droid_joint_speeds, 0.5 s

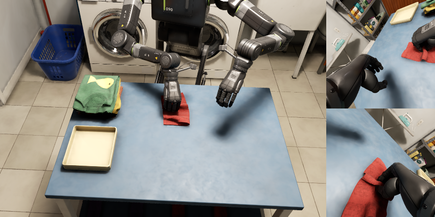R joints 59 1 -69 79 26 -74 46, 517 123 22, 1 1 -100, 91 41 1, 4, tips 15 32 124, 21 51 126, 3 49 126, -13 47 122, -27 48 109. L joints 61 62 -47 100 72 -70 10, 527 328 154, 0 0 -100, -94 35 0, 35, tips 15 -22 124, 21 -72 125, 4 -72 125, -13 -73 121, -27 -75 109. Torso joints 286. Base. Camera 1453 332 1034, -66 -19 -73, -29 96 2

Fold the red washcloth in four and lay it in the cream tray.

[0.01, 0.00, 0.01, 0.01, 0.01, -0.02, 0.00, 1.00, 0.000, 0.000, 0.000, 0.000, -0.002, 0.000, 0.000, 0.000, 0.000, 0.000, 0.000, 0.000, 0.000, 0.000, 0.000, 0.00, 0.00, 0.00, 0.00, 0.00, 0.00, 0.00, 0.64, 0.000, 0.000, 0.000, 0.000, 0.000, 0.000, 0.000, 0.000, 0.000, 0.000, 0.000, 0.000, 0.000, 0.000, 0.000, 0.000, 0.000, 0.000, 0.000]
